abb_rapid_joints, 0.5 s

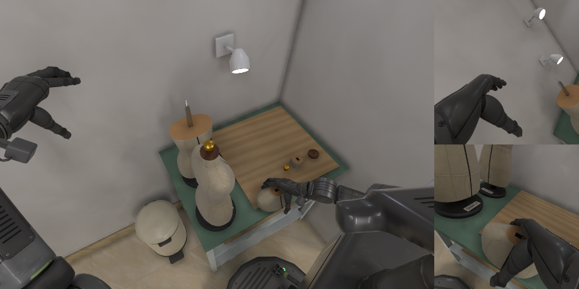R joints -37 35 5 136 23 -47 41, 284 -249 751, 12 36 -93, 98 -19 6, 96, tips 15 -19 119, 21 113 120, 4 114 122, -12 114 118, -28 111 97. L joints 100 22 -30 50 87 -77 -29, 643 144 1317, 33 -47 -82, -47 67 -57, 96, tips 15 12 123, 21 -106 124, 4 -106 125, -13 -107 122, -28 -104 102. Torso joints 270. Base. Camera 164 170 1640, 44 -41 -80, -72 -70 -3
T_ROB_R: MoveAbsJ [-36.9,34.8,5.0,135.6,22.6,-46.7,41.3], vmax, fine, tool0;
T_ROB_R: g_MoveTo 96.0;
T_ROB_R: Set_thumb [15.0,-19.3,119.1];
T_ROB_R: Set_index [21.1,112.6,119.9];
T_ROB_R: Set_middle [4.4,113.8,121.5];
T_ROB_R: Set_ring [-12.3,113.7,117.8];
T_ROB_R: Set_little [-28.1,111.2,97.5];
T_ROB_L: MoveAbsJ [99.8,22.2,-29.9,50.5,87.0,-77.4,-28.8], vmax, fine, tool0;
T_ROB_L: g_MoveTo 96.0;
T_ROB_L: Set_thumb [15.0,12.0,123.1];
T_ROB_L: Set_index [21.1,-105.7,124.2];
T_ROB_L: Set_middle [4.0,-106.2,125.3];
T_ROB_L: Set_ring [-12.6,-106.9,121.5];
T_ROB_L: Set_little [-28.1,-104.4,102.2];
Set_torso [270.2];
Set_base [0.0,0.0,0.0];

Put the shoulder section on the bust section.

T_ROB_R: MoveAbsJ [-42.4,34.7,6.3,129.8,25.7,-26.9,37.7], vmax, fine, tool0;
T_ROB_R: Set_thumb [13.1,-25.6,115.7];
T_ROB_R: Set_index [21.1,118.6,115.9];
T_ROB_R: Set_middle [4.4,118.8,117.5];
T_ROB_R: Set_ring [-12.3,119.7,113.8];
T_ROB_R: Set_little [-28.1,116.1,93.5];
T_ROB_L: Set_index [21.1,-105.6,124.2];
Set_base [-0.1,0.0,0.0];
